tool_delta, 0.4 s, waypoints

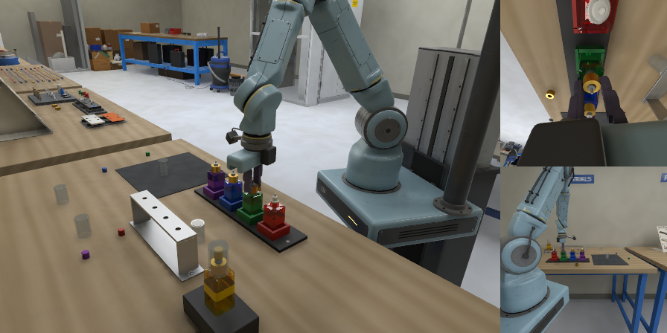R 19 352 725, 0 100 1, -63 0 -78, 22. Base. Camera 448, 1 40 92, 100 -2 0

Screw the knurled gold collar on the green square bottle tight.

R510504501500500604490 B500500500
